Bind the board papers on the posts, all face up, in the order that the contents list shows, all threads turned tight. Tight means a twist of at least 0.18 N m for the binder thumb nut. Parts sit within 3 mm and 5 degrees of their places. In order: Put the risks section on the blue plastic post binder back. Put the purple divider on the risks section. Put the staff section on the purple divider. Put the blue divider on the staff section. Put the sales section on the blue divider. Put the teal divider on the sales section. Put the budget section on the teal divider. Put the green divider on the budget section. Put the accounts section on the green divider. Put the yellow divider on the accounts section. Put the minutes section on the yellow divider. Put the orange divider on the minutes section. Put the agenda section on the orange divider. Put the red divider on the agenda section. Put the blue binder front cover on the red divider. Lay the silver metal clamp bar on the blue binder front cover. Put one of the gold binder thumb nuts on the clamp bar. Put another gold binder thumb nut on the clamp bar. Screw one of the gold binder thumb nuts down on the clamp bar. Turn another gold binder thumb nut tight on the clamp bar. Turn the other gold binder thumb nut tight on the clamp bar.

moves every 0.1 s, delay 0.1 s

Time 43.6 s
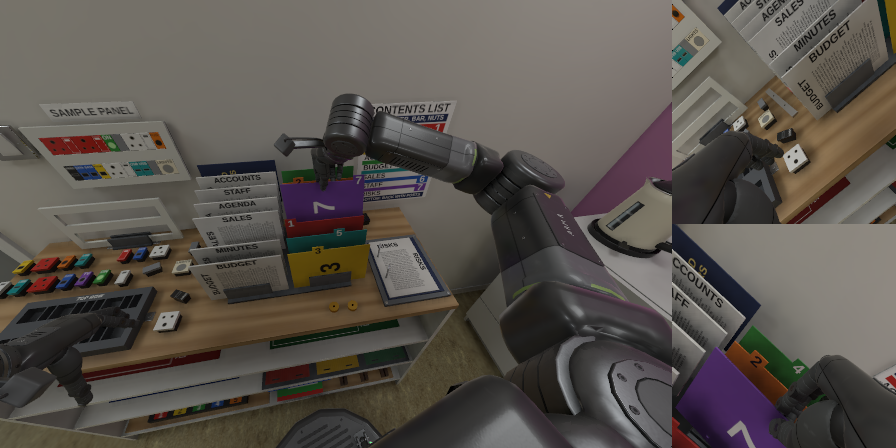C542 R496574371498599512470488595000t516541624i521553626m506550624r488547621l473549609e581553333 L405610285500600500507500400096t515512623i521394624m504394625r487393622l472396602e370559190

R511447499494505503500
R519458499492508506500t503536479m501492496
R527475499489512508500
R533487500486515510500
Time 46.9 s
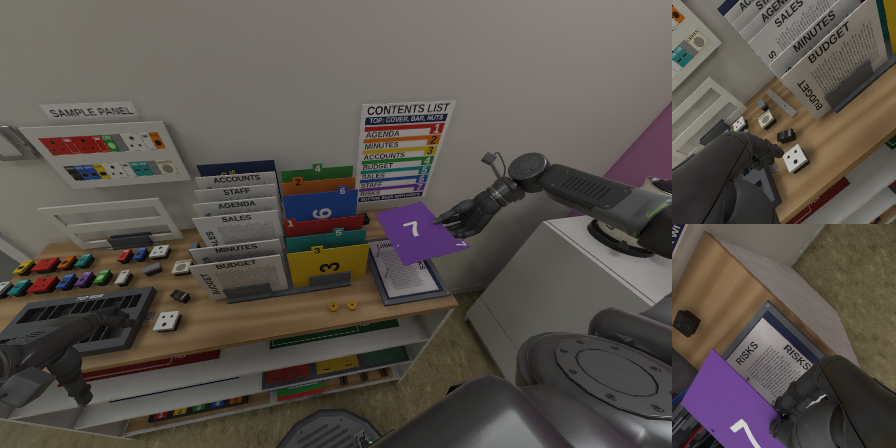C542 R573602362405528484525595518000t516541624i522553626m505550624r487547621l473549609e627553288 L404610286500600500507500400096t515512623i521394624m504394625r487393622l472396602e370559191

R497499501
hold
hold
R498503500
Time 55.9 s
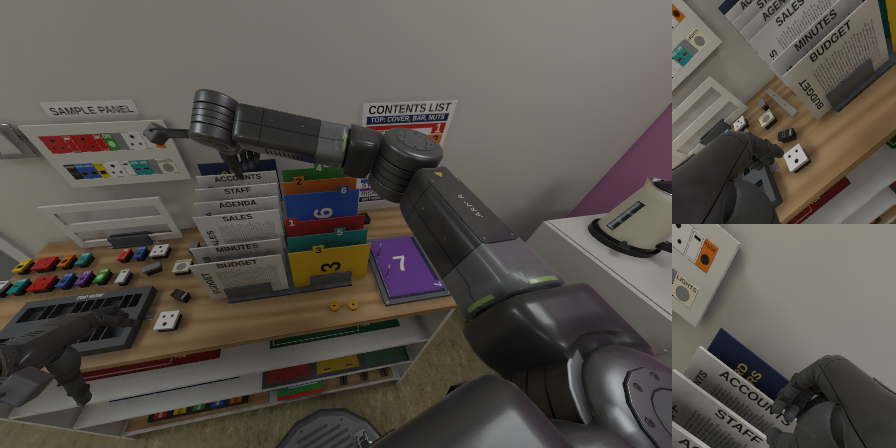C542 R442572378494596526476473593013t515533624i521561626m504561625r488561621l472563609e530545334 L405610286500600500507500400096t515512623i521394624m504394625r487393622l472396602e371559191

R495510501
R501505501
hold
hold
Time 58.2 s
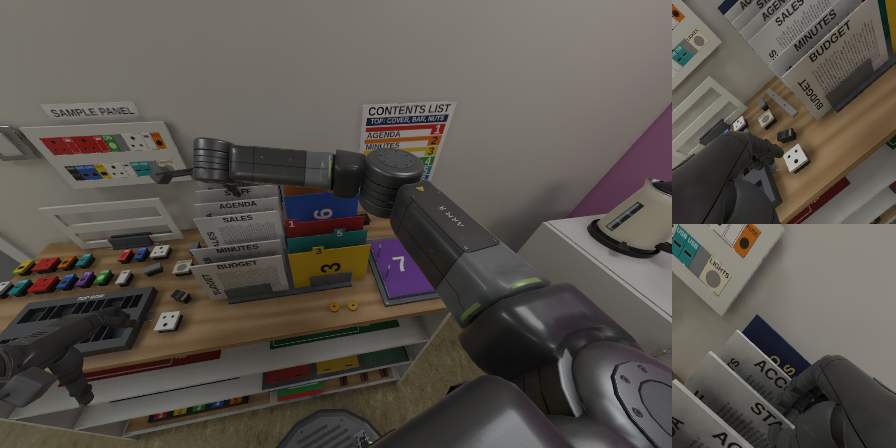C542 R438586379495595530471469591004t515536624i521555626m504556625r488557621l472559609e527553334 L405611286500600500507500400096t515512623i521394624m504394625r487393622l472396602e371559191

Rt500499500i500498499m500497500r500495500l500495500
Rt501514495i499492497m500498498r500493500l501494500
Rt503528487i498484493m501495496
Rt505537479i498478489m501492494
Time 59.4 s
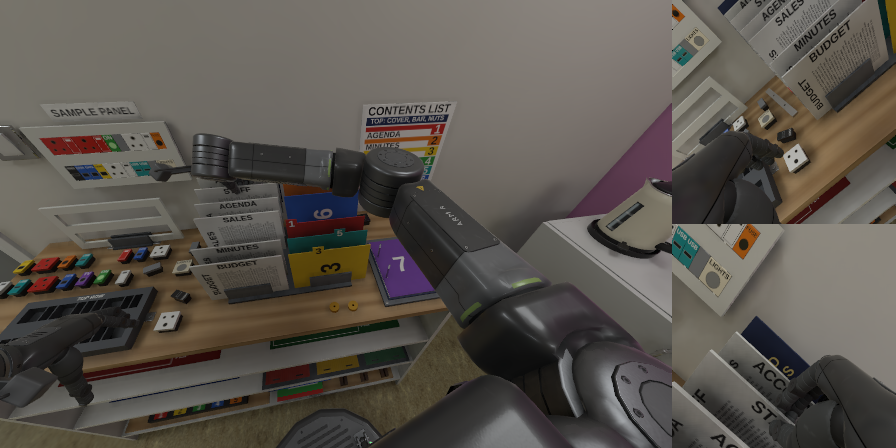C542 R438584379495596529471471591000t516540623i522553626m505552624r488550622l473550609e527552334 L405611286500600500507500400096t515512623i521394624m504394625r487393622l472396602e371559191

R501467501489500498500e489478494 Le500501499
R501458502488500498500e486472491
R501449501490500498500
R502442500493501499500
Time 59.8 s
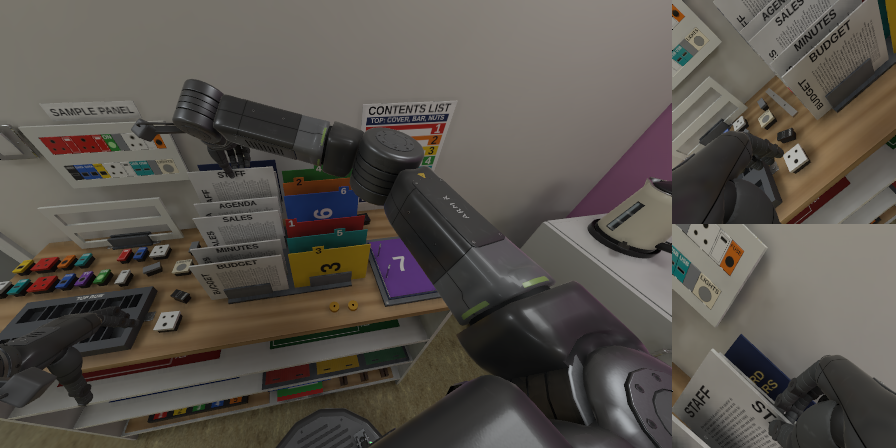C542 R438570379498599515470485594000t516540623i522553625m505551624r488549621l473550609e523544332 L405610285500600500507500400096t515512623i521394624m504394625r487393622l472396602e371559191

R505436499496501500500
R513441498496503502500
R523452498495506505500t503534481m500493497r501495498
R537469498491509507500
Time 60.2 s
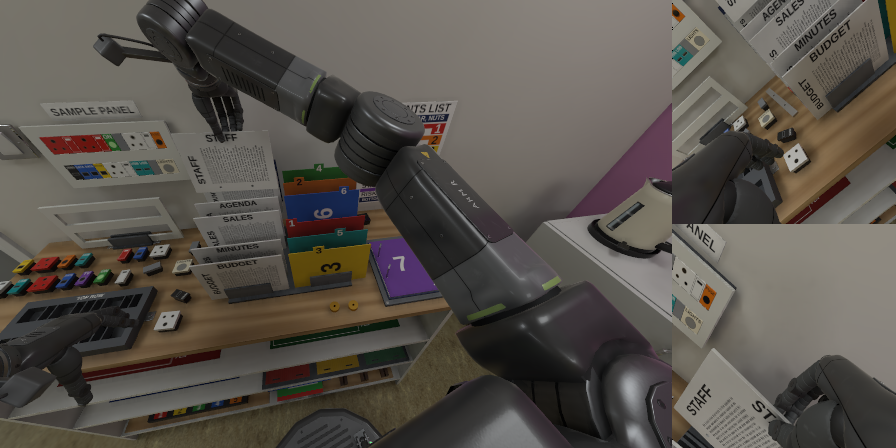C542 R440547379497600507473492596000t516540623i522553625m505551624r488548621l473550609e518531327 L405610286500600500507500400096t515512623i521394624m504394625r487393622l472396602e371559191

R551486497487512509500e542497516
R560501496485515511500e555508521
R564509495483516512500e561517520
R565514495483516512500e559523517
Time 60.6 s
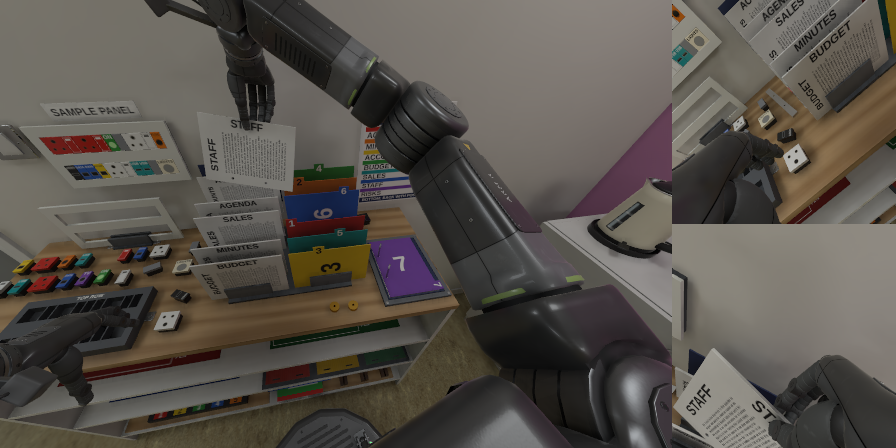C542 R459543377483598492490506599000t516540623i522553625m505551624r488548621l473550609e533530331 L405610286500600500507500400096t515512623i521394624m504394625r487393622l472396602e371559191

R564515494482516512500e560525511
R564517494482516511500e558525506
R564518493482516511500e558526501
R565517493483516512500e560527496
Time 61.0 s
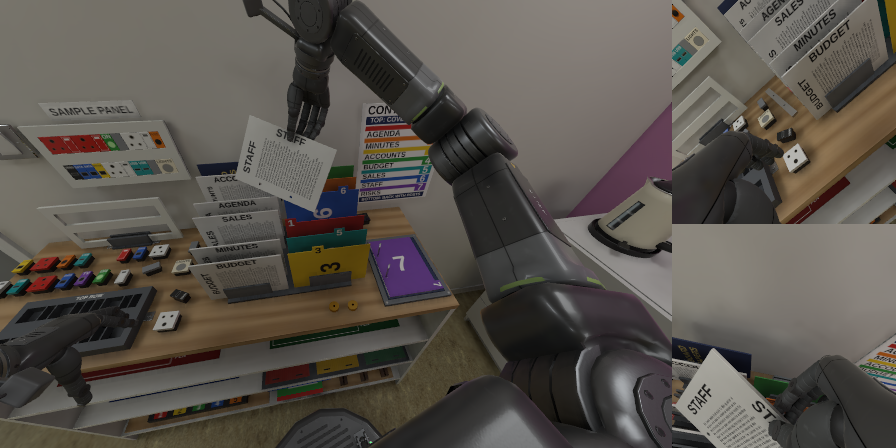C542 R483548374464590476509529595000t516540623i522553625m505551624r488548621l473550609e557539336 L405610285500600500507500400096t515512623i521394624m504394625r487393622l472396602e371559190

R565517493483516512500e559527490
R565518494482516512500t502534481m500494496r501494497e559526484
R564518493482516512500e559523478
R564518493482516512500
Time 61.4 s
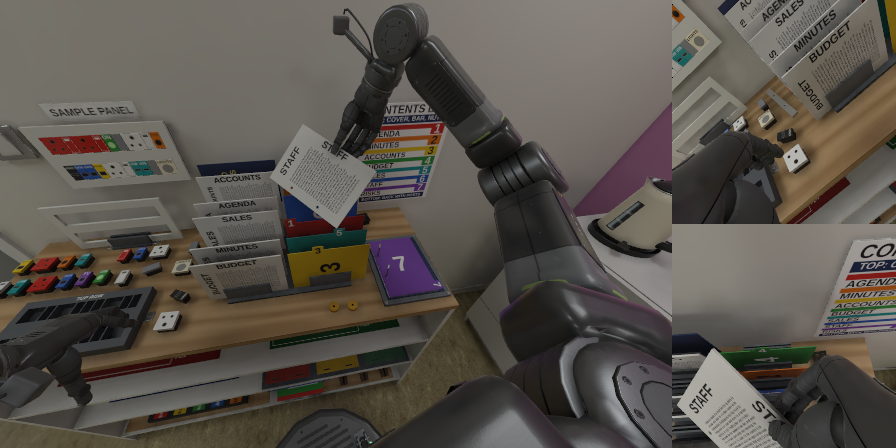C542 R508555371443575467522553582000t516540623i522553625m505551624r488548621l473550609e581550332 L405610285500600500507500400096t515512623i521394624m504394625r487393622l472396602e370559190

R563518492483516511500
R563518492483516511500
R562517492483516511500
R561518492483515512500m500495498
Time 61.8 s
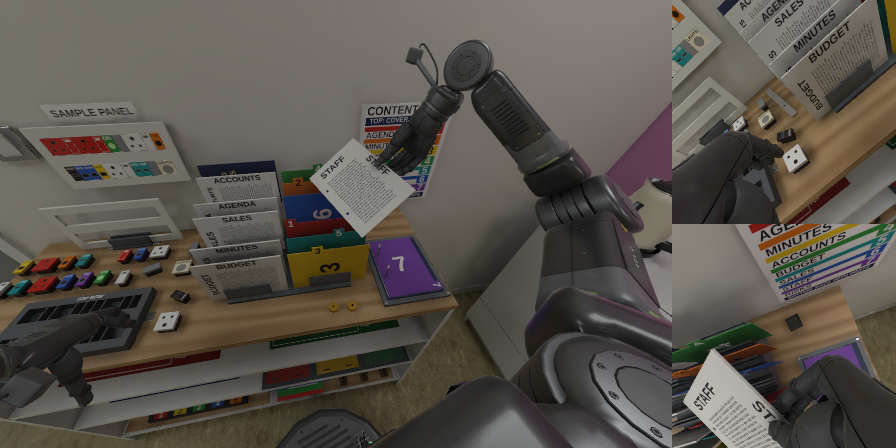C542 R532562368424556467528574561000t516540623i522553625m505551624r488547621l473550609e603558320 L404611286500600500507500400096t515512623i521394624m504394625r487393622l472396602e370559191

R560519492483515512500
R558523492484515511500
R555530493485514510500
R548538493486513509500
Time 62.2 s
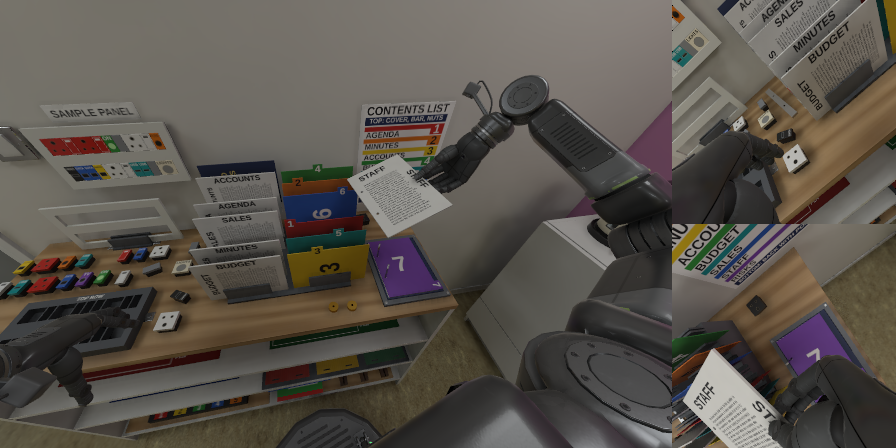C542 R555570365410535474525590537000t516540623i522553625m505551624r488548621l473550609e620557301 L404610286500600500507500400096t515512623i521394624m504394625r487393622l472396602e370559191

R541545494488511508500
R531548496491508506500
R521546497494505504500
R511540499497503502500
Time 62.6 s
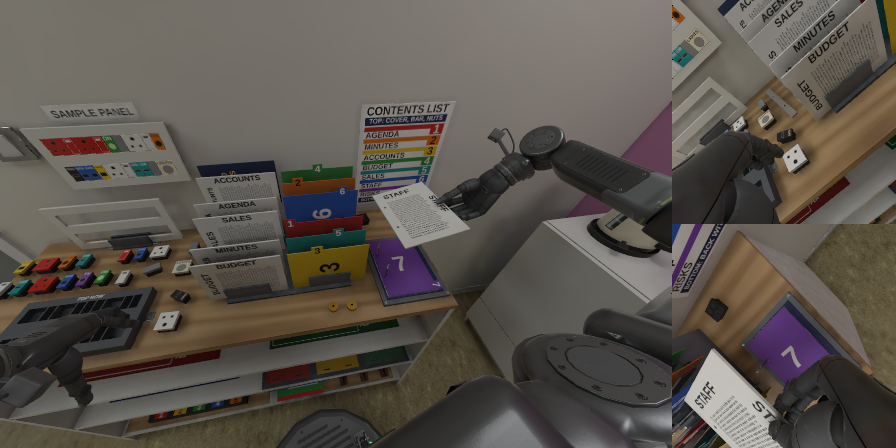C542 R570588363404522482518596520000t516540623i522553625m505551624r488548621l473550609e626552289 L404610286500600500507500400096t515512623i521394624m504394625r487393622l472396602e370559191

R504533499
R500524500
R498516500
R498509500
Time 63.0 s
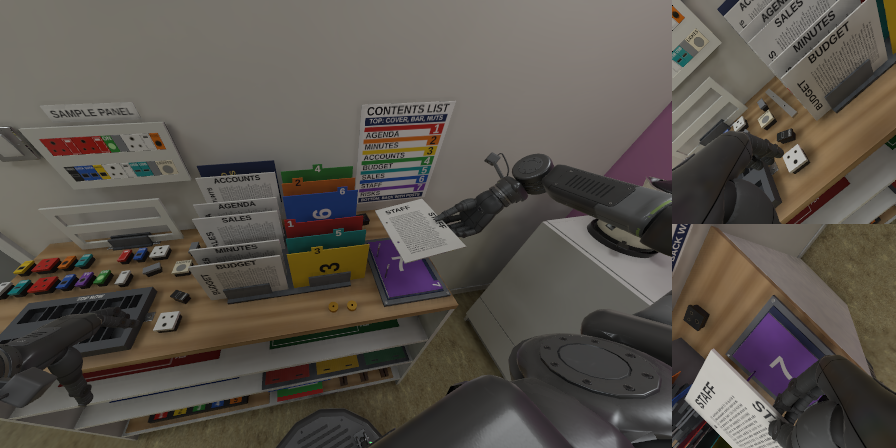C542 R573600362403520484518597518000t516540623i522553625m505551624r488548621l473550609e627552288 L404610286500600500507500400096t515512623i521394624m504394625r487393622l472396602e370559191

hold
R499500500
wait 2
R499499500499500500500
hold
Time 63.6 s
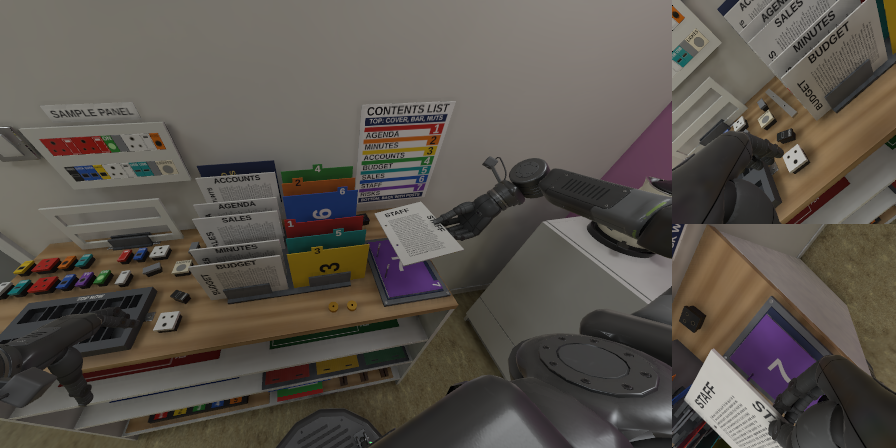C542 R573602362404521484518597518000t516540623i522553625m505551624r488548621l473550609e627552289 L404610286500600500507500400096t515512623i521394624m504394625r487393622l472396602e370559191

R498502500500500499500t501534481i497477488m500496498r501494497
R497507500501500498500
R496515500502501497500
R495520500503501496500
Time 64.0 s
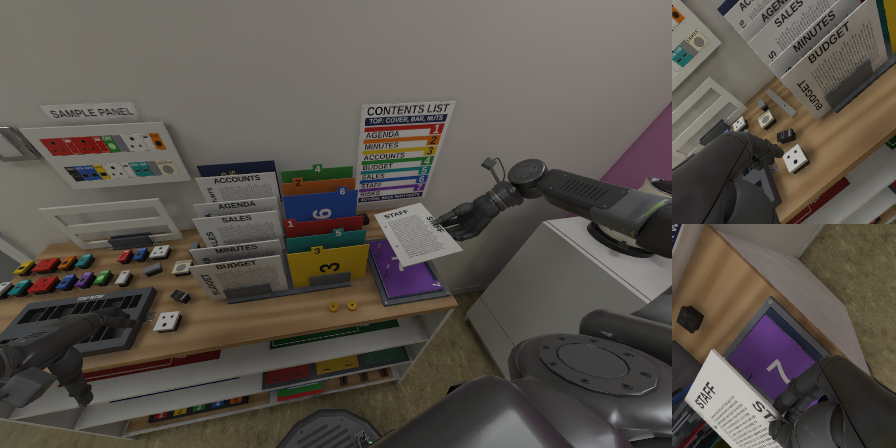C542 R572604362404522484519597518000t516540623i522553625m504551624r488547621l473550609e626552289 L404610286500600500507500400096t515512623i521394624m504394625r487393622l472396602e370559191

R495524500503501496500
R495523499503500496500
R496518500503500496500
R497512500
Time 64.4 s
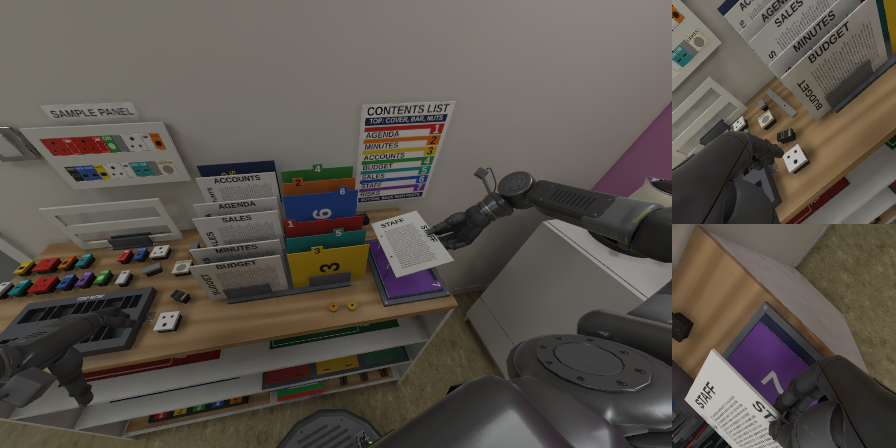C542 R571613362405528486524595521000t516540623i522553625m504551624r488547621l473550609e626553289 L404610286500600500507500400096t515512623i521394624m504394625r487393622l472396602e370559191

R498505500
hold
R499499500
hold
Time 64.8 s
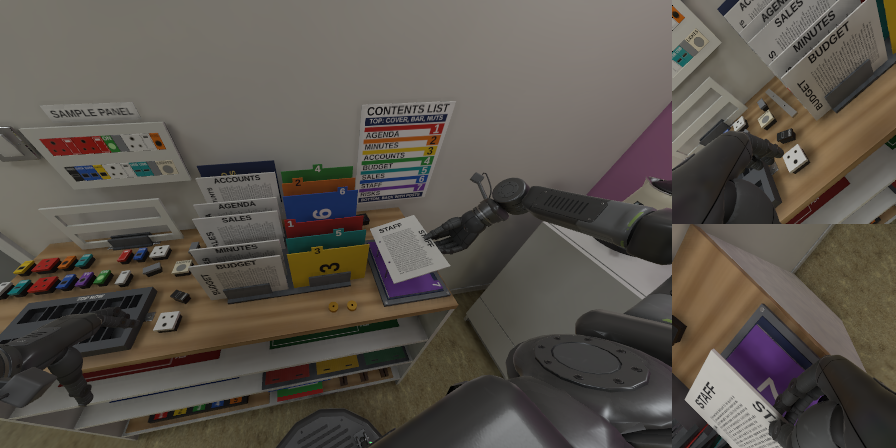C542 R570616362406530486526594523000t516540623i522553625m504551624r488547621l473550609e626553290 L404610286500600500507500400096t515512623i521394624m504394625r487393622l472396602e370559191

hold
Ri497476488m500497499r501494496
hold
R497499501
hold
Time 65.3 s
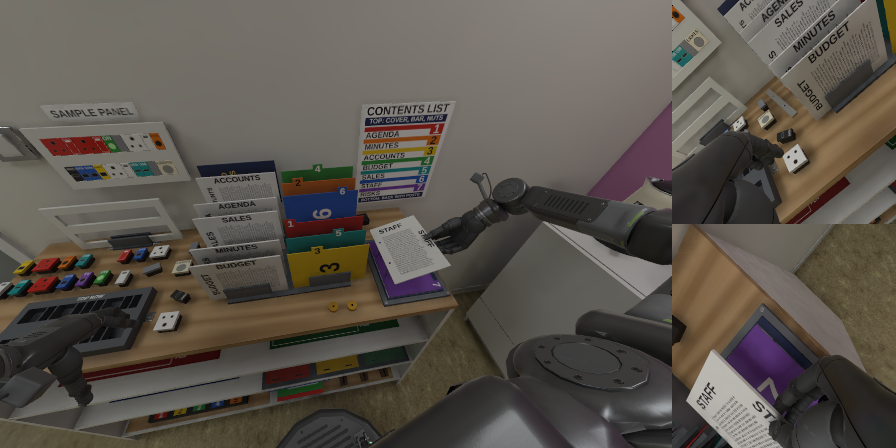C542 R570616362406530486527594523000t516540623i522553626m504551624r488547620l473550609e626553290 L404610286500600500507500400096t515512623i521394624m504394625r487393622l472396602e370559191

hold
hold
R499502500500502500500
R499505500500503501500t500534482r501495497
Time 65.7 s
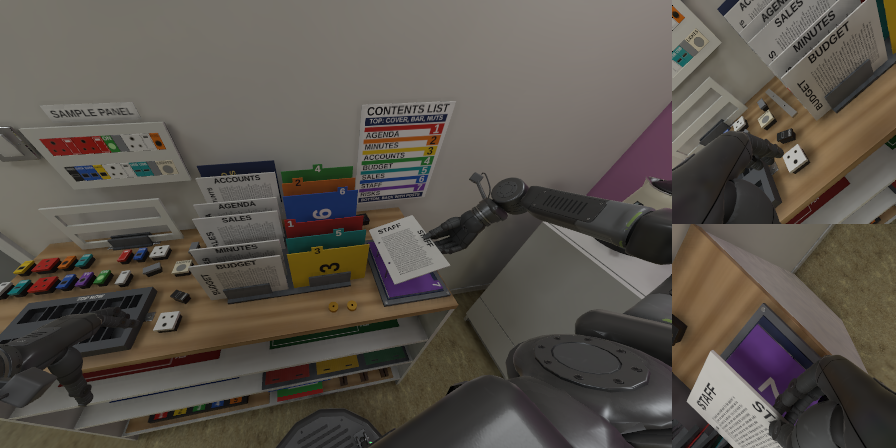C542 R570616362406530486527594523000t516540623i522553626m504551624r488547620l473550609e626554290 L404610286500600500507500400096t515512623i521394624m504394625r487393622l472396602e370559191

R500506500
R500505500500501500500
R500503500
R501502500
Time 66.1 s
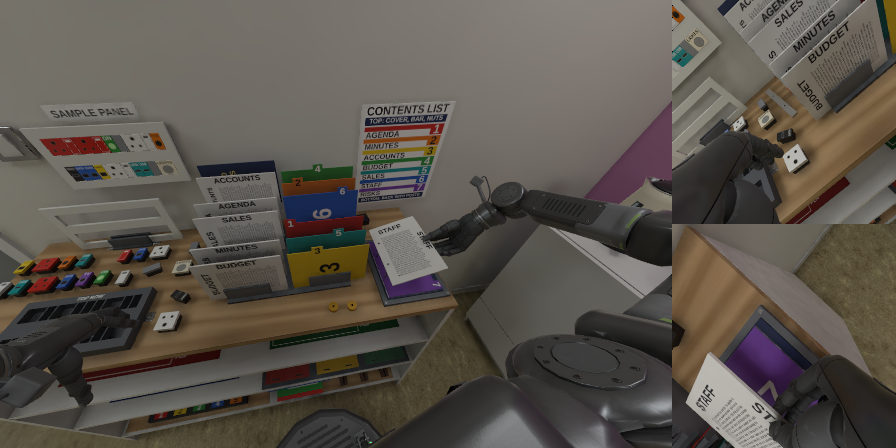C542 R570619363405530489527594522000t515539624i522553626m504551624r488548620l473550609e626554290 L404610286500600500507500400096t515512623i521394624m504394625r487393622l472396602e370559191

R502501501
R503501501
R502502500501500501500
R501504500501500503500
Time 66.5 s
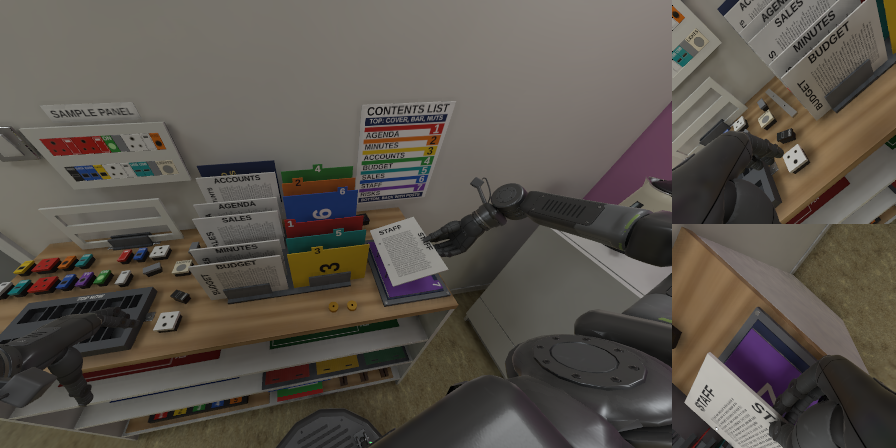C542 R571620363405530489527594522000t515539624i522553626m504552624r488548620l473550609e626554290 L404610286500600500507500400096t515512623i521394624m504394625r487393622l472396602e370559191

R501509500500500506500
R501513500500500508500
R500516500500500508500
R500515500500500508500
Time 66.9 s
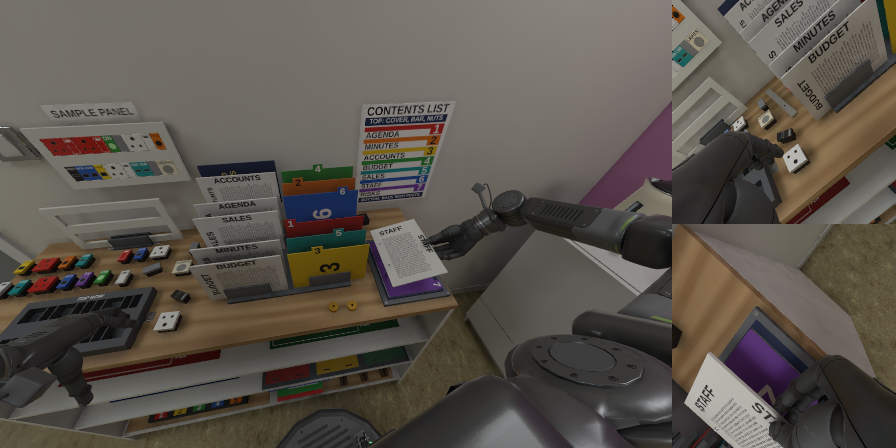C542 R571623363403523489520595523000t515539624i522553626m504552624r488548620l473550609e626555291 L404610286500600500507500400096t515512623i521394624m504394625r487393622l472396602e370559191

R499514500500500506500
R499511499500500504500
R499506500
hold
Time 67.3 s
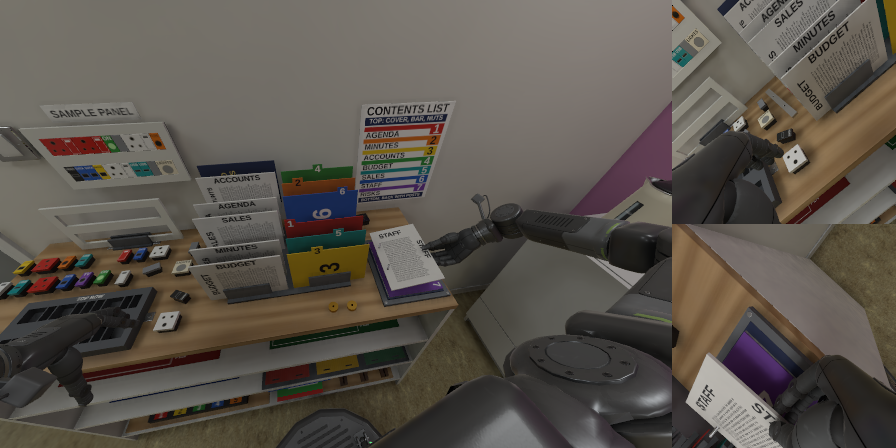C542 R571628363402514489512597523000t515539624i522553626m504552624r488548620l473550609e624558293 L404610286500600500507500400096t515512623i521394624m504394625r487393622l472396602e370559191

R499499500t501535481r501495497
hold
hold
R499501500499500501500
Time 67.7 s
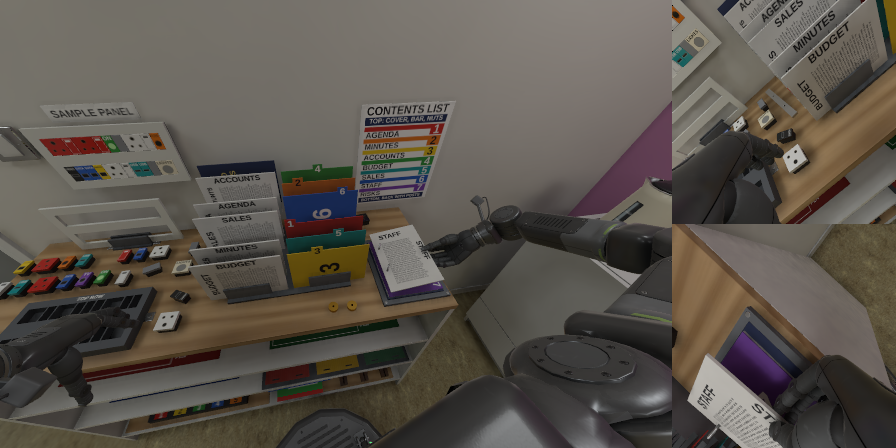C542 R571629363402514489511597523000t515539624i522553626m504552624r488549620l473550609e624559293 L404610286500600500507500400096t515512623i521394624m504394625r487393622l472396602e370559191

R499503500498500501500
R498505500497500501500
R498506500496500499500
R497507500497500496500
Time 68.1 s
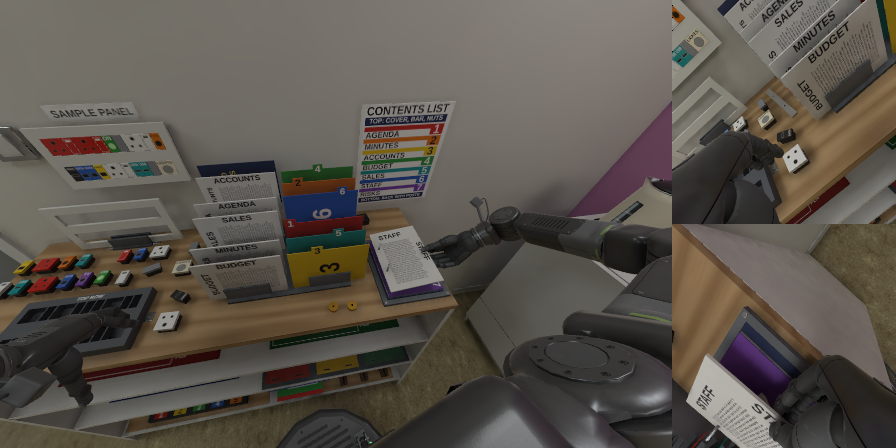C542 R571630362401513489511597521000t515539624i522553626m504552624r488549620l473550609e624560294 L404610286500600500507500400096t515512623i521394624m504394625r487393622l472396602e370559191

R497505501499500493500t500527487i498482491m500498499r500497498
R497502500501500493500t500510497i499494498m500499500r500499499
R498500500501500495500t500499500i500501500m500501500r500501500
Rt500499500i501501500m500501500l500502500
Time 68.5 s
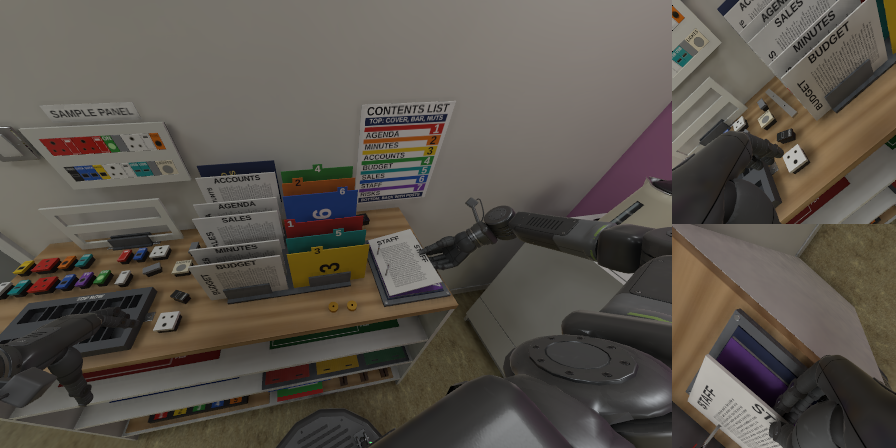C542 R571633363403520489518597518000t515539624i521553626m504552625r487549620l473550609e623560295 L404610286500600500507500400096t515512623i521394624m504394625r487393622l472396602e370559191

Rt500499500i501502500m500502500r500502500l500503500
Rt500499500i500502500m500503500r500503500l500504500
Rt500495499i500506499m500506500r500508500l500506500
Rt500496500i499506499m500506500r500509501l500506500
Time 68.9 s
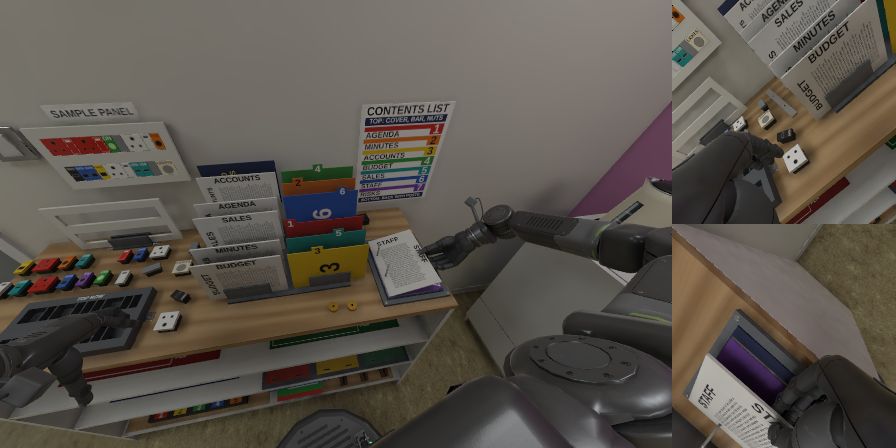C542 R571633363403522489519596519004t515537624i522556626m504554625r488551620l473553609e624560295 L404610286500600500507500400096t515512623i521394624m504394625r487393622l472396602e370559191

Ri499505499r500507501l500507500
Ri500502500m500504501l500506500
Ri500499500m500504501
R503501501m500505501r500501500
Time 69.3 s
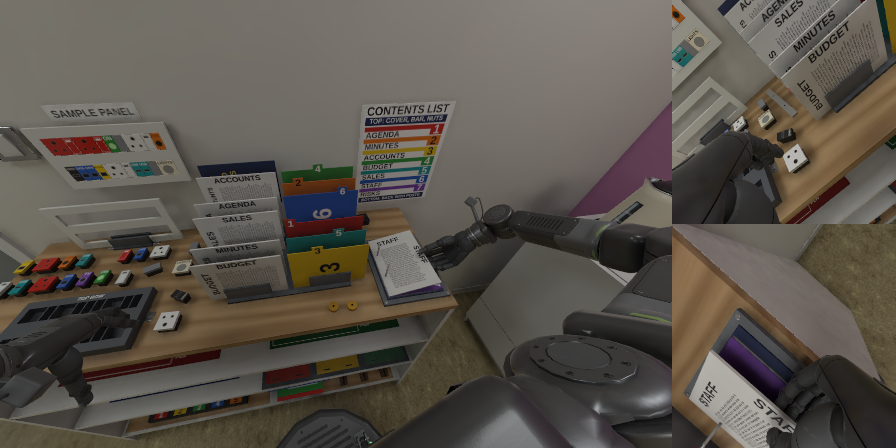C542 R571633363403522489520596519013t515532624i521562625m504558624r488560621l473561609e624560295 L404610286500600500507500400096t515512623i521394624m504394625r487393622l472396602e370559191

R507502502m500505501
R512504502
R515504502i500499500
R516502503m500504501
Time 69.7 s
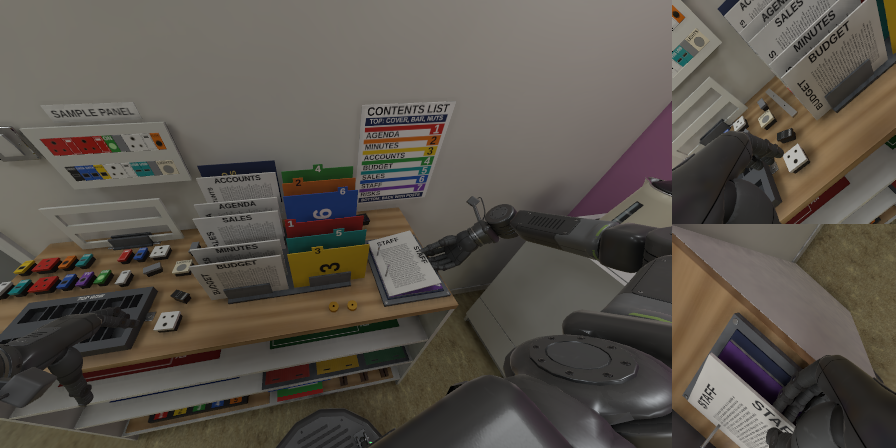C542 R573633363403522489520596519013t515532624i521561625m504560625r488561621l473563609e624560295 L404610286500600500507500400096t515512623i521394624m504394625r487393622l472396602e370559191

R514496503
R511487502m500502501
R506478502501499499500m500498500
R501472502502498498500
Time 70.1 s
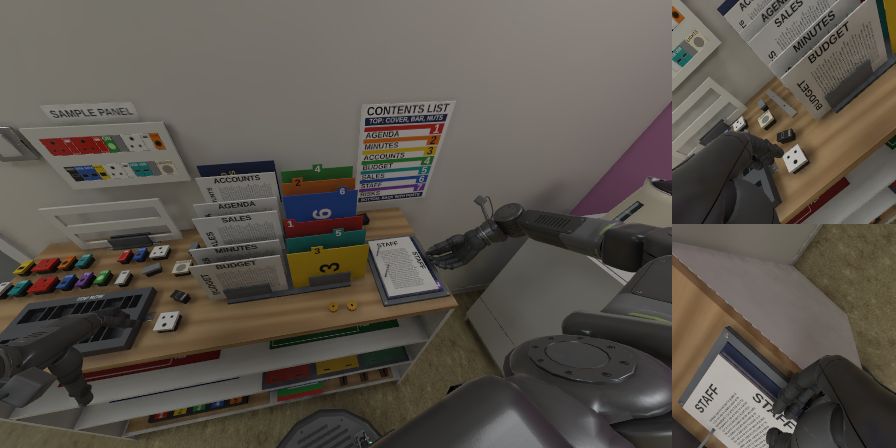C542 R579632364403522489519596519015t515532624i521560625m504564626r488561621l473563609e624560294 L404610286500600500507500400096t515512623i521394624m504394625r487393622l472396602e370559191

R492469503505496496500m500497499
R482469504509493493500
R473470506513490491500
R467471507515488489500
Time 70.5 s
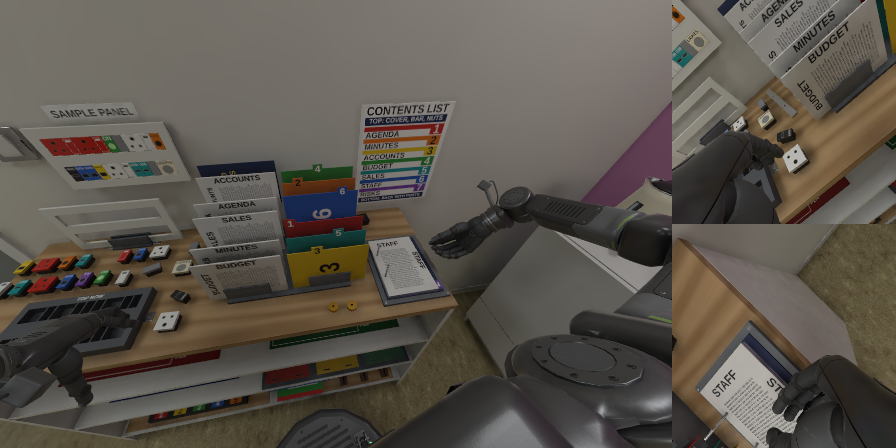C542 R577621365405528485524594526013t515532624i521560625m504561625r488561621l473563609e625556292 L404610286500600500507500400096t515512623i521394624m504394625r487393622l472396602e370559191

R464471508516487488500
R463471507517486488500
R462471507517486487500
R462471507517487487500
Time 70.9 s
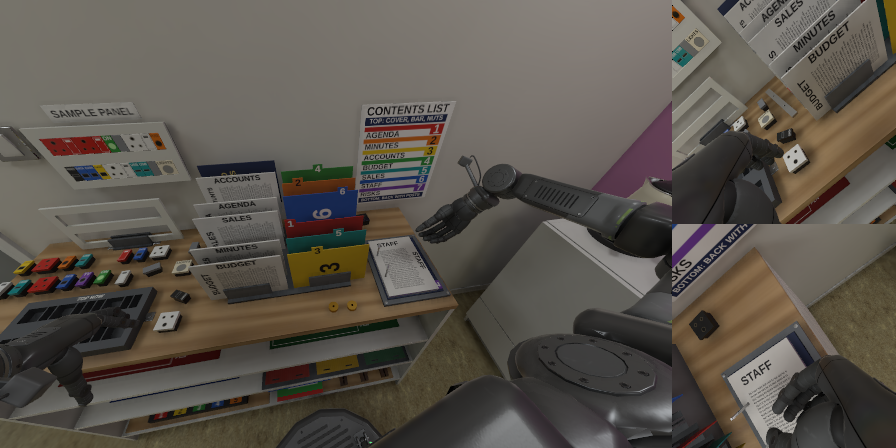C542 R564610367415547477531581551013t515532624i521560625m504561625r488561621l473563609e625555292 L404610286500600500507500400096t515512623i521394624m504394625r487393622l472396602e370559191

R463472507516487488500
R463472506516486488500
R462472506517486488500e486507523
R463472505517487488500
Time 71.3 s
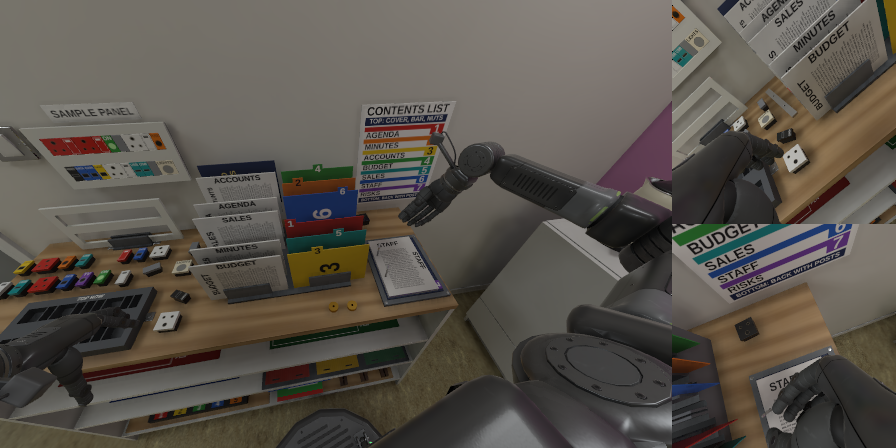C542 R550600370430567475532560573013t515532624i521560625m504561625r488561621l473563609e621559299 L404610286500600500507500400096t515512623i521394624m504394625r487393622l472396602e370559191

R463472505517487487500
R462473505516487487500
R462473505516486488500
R463473504516486488500
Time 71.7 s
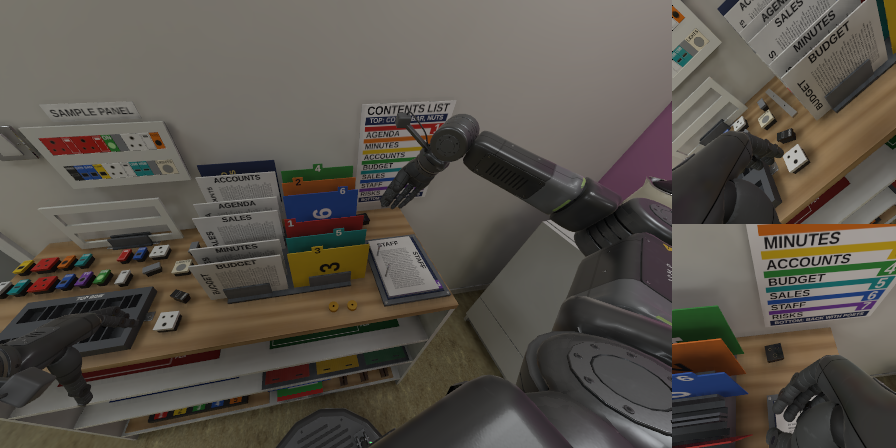C542 R536589373447583482525536590013t515532624i521560625m504561625r488561621l473563609e613561310 L404610286500600500507500400096t515512623i521394624m504394625r487393622l472396602e370559191

R463475504517487488500
R463479504517487488500
R463484504517486488500e471495522
R463489504516486487500
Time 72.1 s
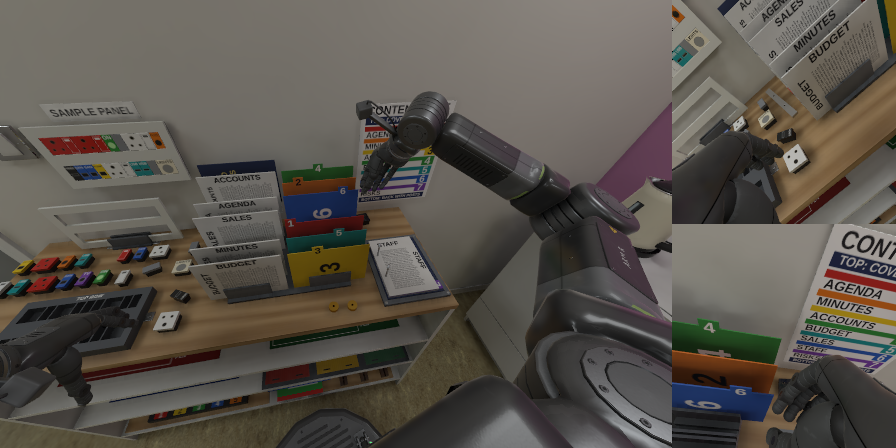C542 R522580375465594494511511599013t515532624i521560625m504561625r488561621l473563609e602561321 L405610285500600500507500400096t515512623i521394624m504394625r487393622l472396602e370559191

R463493503516487487500
R464495503517487488500
R465497503517487489500
R466498503516487489500
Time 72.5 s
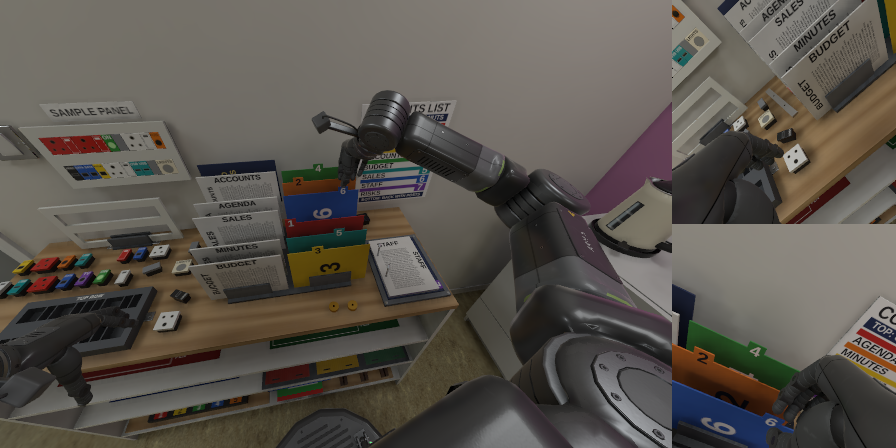C542 R507577377483598511492488599013t515532624i521560625m504561625r488561621l473563609e590560328 L405610285500600500507500400096t515512623i521394624m504394625r487393622l472396602e370559191

R470501503514488490500
R478506502511491492500
R486510501507495495500
R494510500503497498500
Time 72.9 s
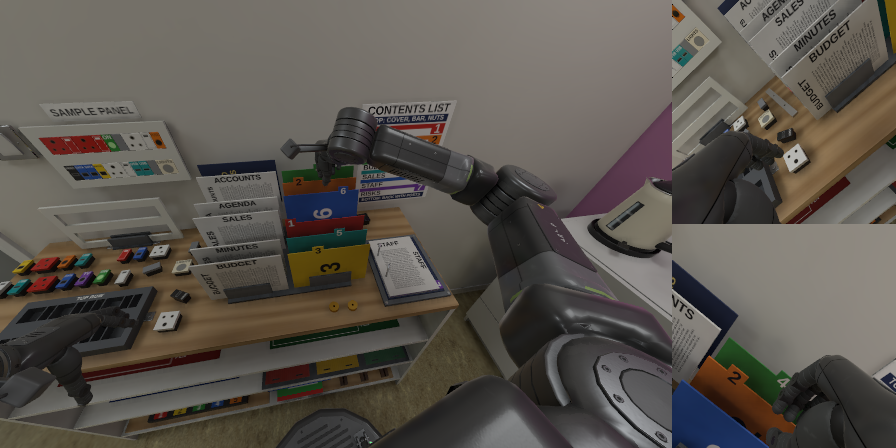C542 R496577379493596528474472592013t515532624i521560625m504561625r488561621l473563609e581560332 L405610285500600500507500400096t515512623i521394624m504394625r487393622l472396602e371559191

R499507500
R501503500500500500500
hold
hold
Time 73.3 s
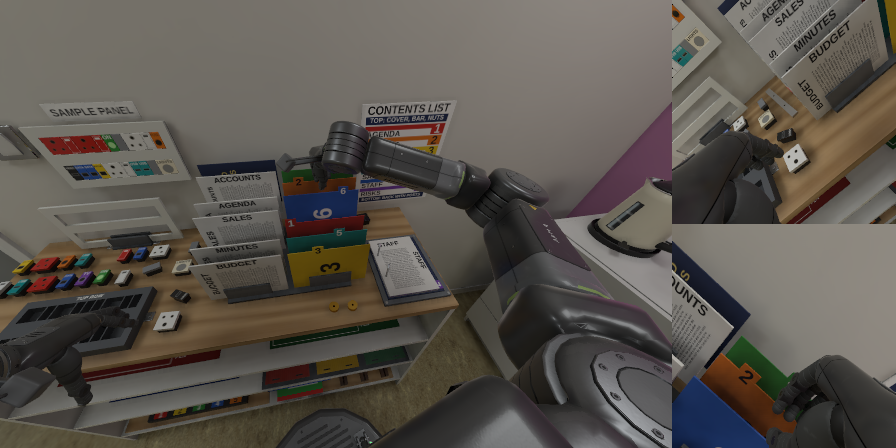C542 R494580380495595530471470591013t515532624i521560625m504561625r488561621l473563609e580562333 L405610285500600500507500400096t515512623i521394624m504394625r487393622l472396602e370559191

hold
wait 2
R503499499
hold
hold
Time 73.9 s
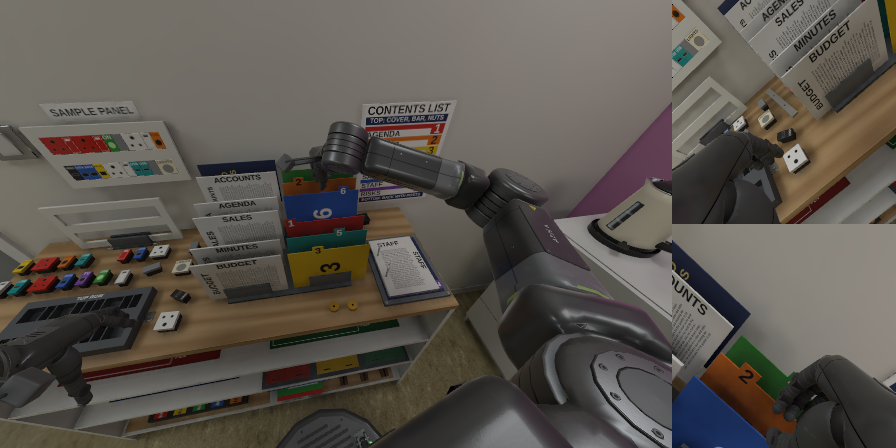C542 R494580380495595530471470591013t515532624i521560625m504561625r488561621l473563609e580562333 L405610285500600500507500400096t515512623i521394624m504394625r487393622l472396602e370559191

hold
R501502500
R501506500e503499499
R501511499
